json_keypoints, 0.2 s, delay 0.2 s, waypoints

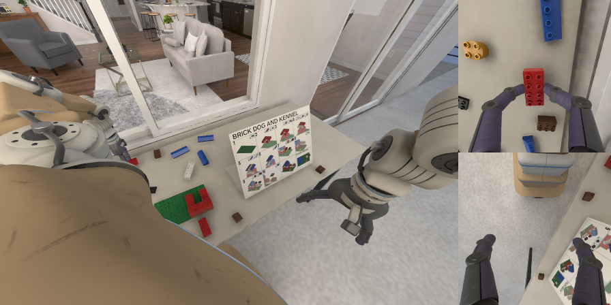R 344 -40 243, 0 0 -100, 0 100 0, 126, tips 0 -74 146, 0 74 147. L 99 730 48, 1 0 -100, 31 95 0, 25, tips 0 20 145, 0 -21 146. Base. Head 42 48. Camera 79 57 639, 50 44 -75, 67 -74 0
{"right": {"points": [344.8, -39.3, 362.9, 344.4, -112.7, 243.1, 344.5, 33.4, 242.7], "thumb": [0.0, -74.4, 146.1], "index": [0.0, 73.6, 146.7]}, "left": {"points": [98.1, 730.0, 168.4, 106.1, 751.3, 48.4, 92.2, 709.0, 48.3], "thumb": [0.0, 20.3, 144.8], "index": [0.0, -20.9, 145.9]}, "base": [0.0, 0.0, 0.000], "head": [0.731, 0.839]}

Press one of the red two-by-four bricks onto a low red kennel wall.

{"right": {"points": [344.2, -39.9, 362.8, 344.0, -113.0, 242.9, 344.2, 33.1, 242.8]}, "left": {"points": [129.5, 636.2, 188.4, 139.8, 648.0, 68.4, 119.3, 624.9, 68.3], "thumb": [0.0, -7.9, 130.6], "index": [0.0, 20.5, 122.1]}, "base": [0.0, 0.3, -0.001], "head": [0.729, 0.839]}
